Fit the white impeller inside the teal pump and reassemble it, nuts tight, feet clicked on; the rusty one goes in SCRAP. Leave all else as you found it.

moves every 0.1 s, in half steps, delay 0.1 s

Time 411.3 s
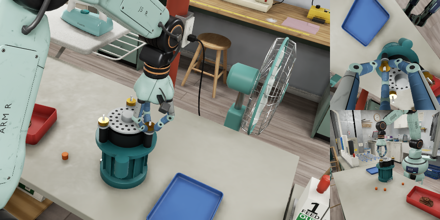C535 R506630413500600500407501536020t500482646i515508646m484510646e460525352

R500500500500620500500
R500500500500620500500
R501500498502620501500
R501500498501620503500
R501500498499620502500
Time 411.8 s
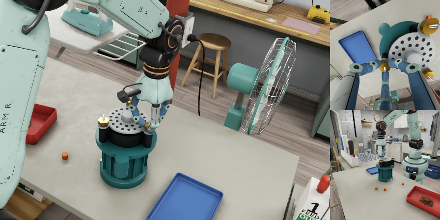C535 R506630413500600500481500598020t500482646i515508646m484510646e460525352

R501500498500620500500
R501500498500620500500i486494493m513489492
R501500498502620501500
R501500498502620501500
R501500498501620503500
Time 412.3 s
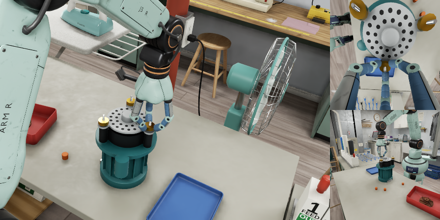C535 R506630414500600500586500551020t500482646i516509646m485510646e461525352

R501500498499620502500
R499500497500620500500t500509496i485495493m512489493
R499500497500620500500
R499500497502620501500
R499500497502620501500
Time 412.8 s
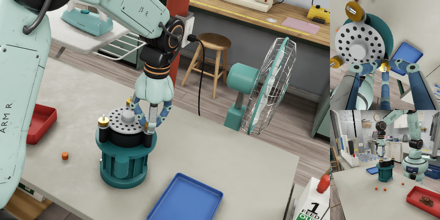C535 R507630414500600500583500445020t500482646i516509646m485510646e461525352

R499500497499620502500
R499500497499620502500
R499500497500620500500
R496500499500612500500
R496500499500570500500
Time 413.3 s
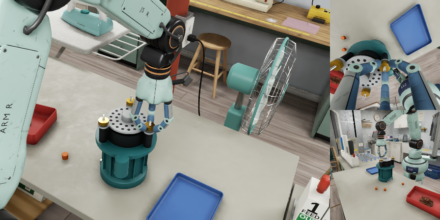C535 R507630413500600500487500401020t500481646i515509646m484509646e461525352

R498500499500526500500
hold
hold
R498500499500486500500t500508497i489497496m510493495
R498500499500466500500t500503499i496499499m503498499
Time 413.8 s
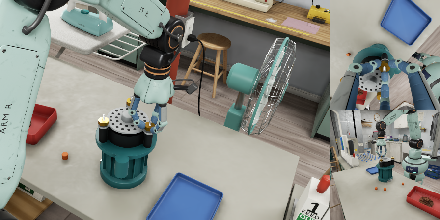C535 R507630413500600500456500410020t500481647i515509646m484509646e461525352

R498500499500430500500t500499500i501500500m499501500
R497500501500398500500t500497500i503501500m498502500
R497500501498384499500m498502500
R500500500498380499500
R500500500500380500500
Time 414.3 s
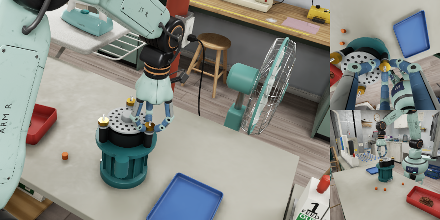C535 R506630413500600500524500403026t500478647i518510646m482510646e461525352

R500500500500380500500
R500500500500380500500
R500500500500382500500
R500500500499382497500
R500500500499382497500
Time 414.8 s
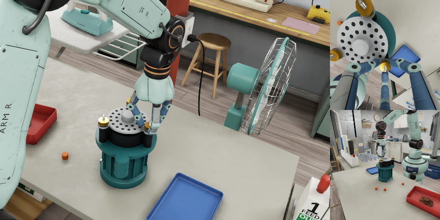C535 R506630413500600500598500479028t500478647i518511646m481511647e461525352

R500500500500380500500i501500500
R500500500500382500500t500499500
R500500500498382499500
R500500500498380499500
R500500500500380500500i501501500m499500500
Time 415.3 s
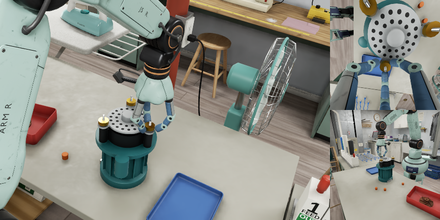C535 R506630413500600500563500578028t500477647i519511646m481511647e461525352

R500500500500382500500
R500500500499382497500
R500500500499380497500
R500500500500382500500
R500500500500382500500
